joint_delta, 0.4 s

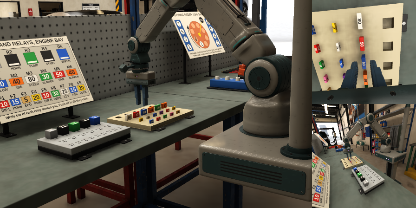R joints 7 38 -3 93 2 49 -99, 606 -87 925, -1 0 -100, 100 -2 -1, 24. Torso joints 524. Base. Camera -342 1062 1247, 59 -78 -22, -80 -60 -4

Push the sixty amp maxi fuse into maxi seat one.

R507511501503500486494500 B500500500
